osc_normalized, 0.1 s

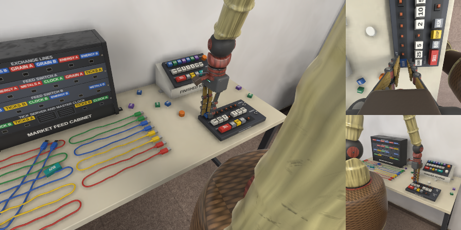R 502 -64 53, 0 0 -100, -97 -23 0, 21. Base. Camera -57 274 570, 72 -24 -65, -29 -96 3

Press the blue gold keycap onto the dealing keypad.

[-0.003, 0.002, -0.022, 0.000, 0.000, 0.000, 0.76, 0.000, 0.000, 0.000]
